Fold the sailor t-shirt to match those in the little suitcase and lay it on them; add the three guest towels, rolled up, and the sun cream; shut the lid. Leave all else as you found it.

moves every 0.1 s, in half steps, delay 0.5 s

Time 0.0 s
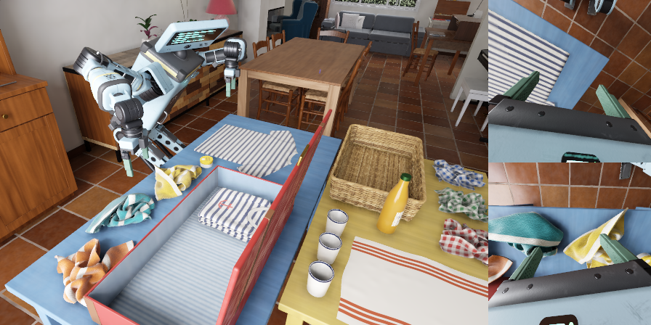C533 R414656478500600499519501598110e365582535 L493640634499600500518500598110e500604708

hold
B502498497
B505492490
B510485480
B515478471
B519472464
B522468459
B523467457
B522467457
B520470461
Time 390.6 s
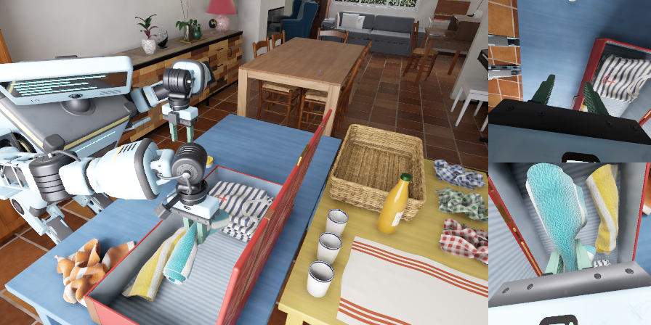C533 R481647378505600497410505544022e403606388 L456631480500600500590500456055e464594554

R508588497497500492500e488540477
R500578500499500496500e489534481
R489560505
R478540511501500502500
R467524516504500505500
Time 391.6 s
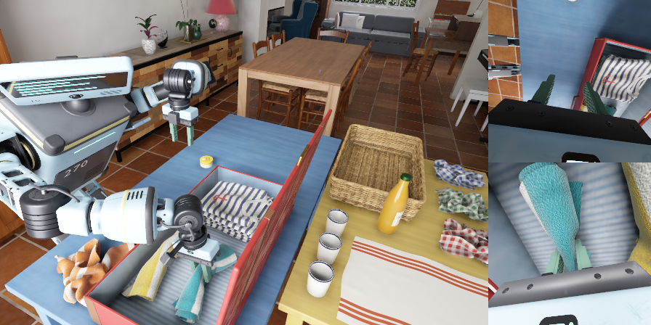C533 R482679378514599493411516543021e398620377 L456631480500600500590500456055e464594554

R484508509
hold
hold
hold
hold
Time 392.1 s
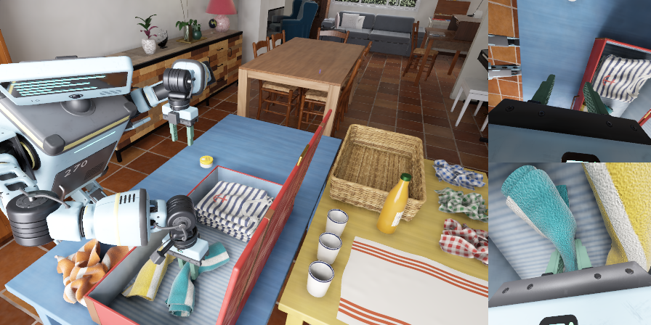C533 R472681382505600498410505544022e394621372 L456631480500600500590500456055e464594554

R498510501502498503539
R500514500
hold
R502502499
R502492499
R502484499
R503468500e504474505
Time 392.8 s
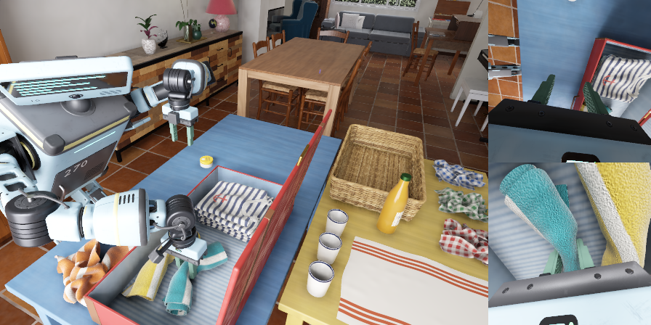C533 R471681383503600499410504544035e394621372 L456631480500600500590500456055e464594554

R503452500e501470504
R502430499e501464504
R499416498
R494402502
R486400508498500501500
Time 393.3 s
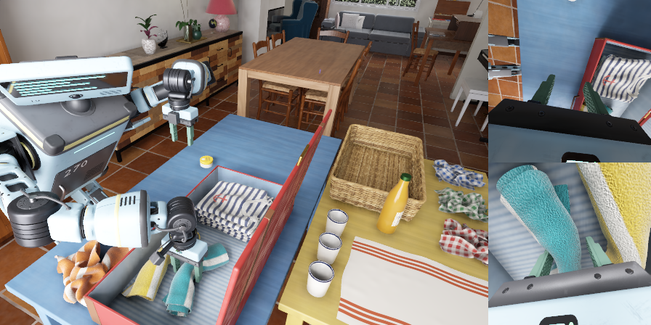C533 R472681383503600499410503543061e394622373 L456631480500600500590500456055e464594554

R471402514
R460416519e471452487
R469450512
R488484504
hold
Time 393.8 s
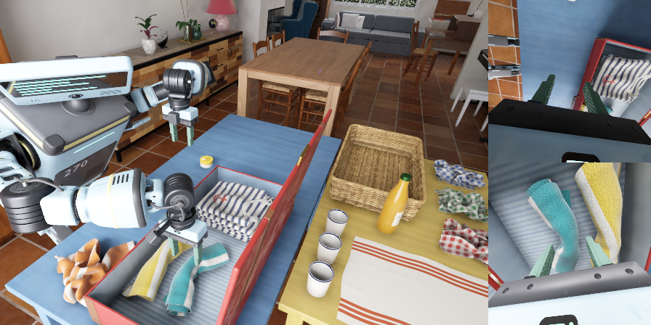C533 R471662383503600499410503543061e394611374 L456631480500600500590500456055e464594554

hold
R519530496502502499508
R536564488
R539588486
R534594485499500498500
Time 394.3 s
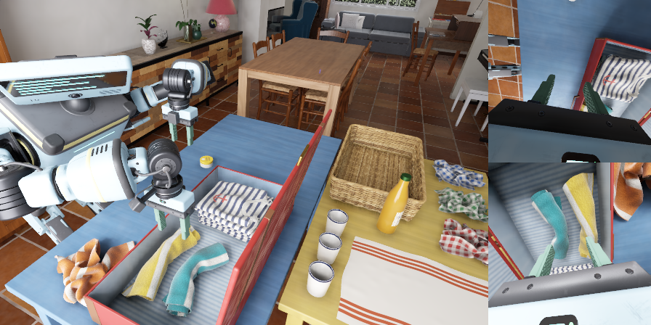C533 R464644386502600498410503543061e389602372 L456631480500600500590500456055e464594554

R520594490e515544504
R511588495e508536501
R506574498
R502560499
R498542501
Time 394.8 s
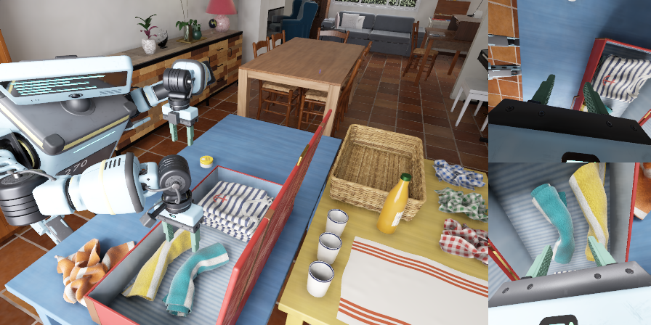C533 R470656384502600499410502544069e394609374 L456631480500600500590500456055e464594554

R498526501
R500512500
hold
hold
hold
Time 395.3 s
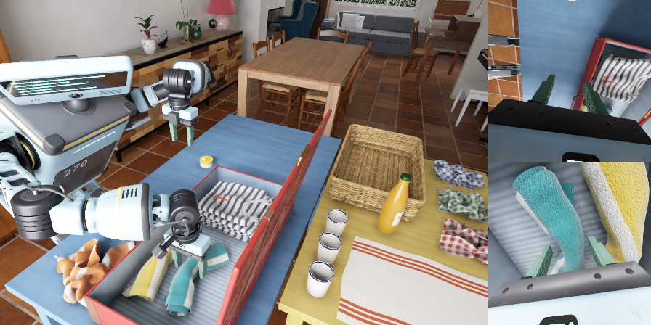C533 R474679383503600499410503544069e396620374 L456631480500600500590500456055e464594554

R500500500500500500460
R500500500500498500460
R498500501500498500460
R498500501500500500474
hold
R500500497500500500496
